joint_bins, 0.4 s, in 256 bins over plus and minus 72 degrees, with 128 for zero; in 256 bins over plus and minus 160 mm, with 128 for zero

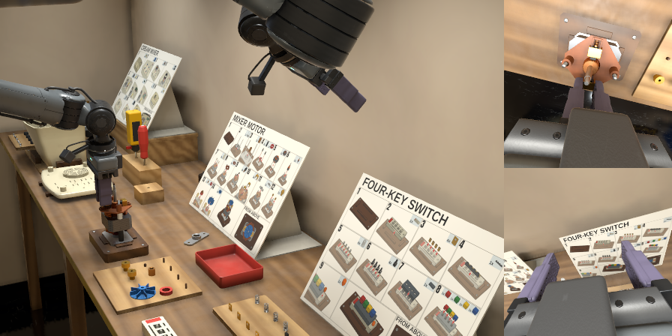R joints 28 62 -46 132 -56 -71 136, 471 -281 477, 74 -16 -65, -28 -95 -9, 94. L joints -12 13 5 87 -27 -72 11, 340 352 137, 3 10 -99, -22 -97 -11, 16. Torso joints 754. Base. Camera -417 -1061 720, 63 72 -31, 75 -66 0

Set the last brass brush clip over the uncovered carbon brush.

128 128 128 128 128 128 128 255 128 128 127 127 129 128 128 19 128 128 128 128
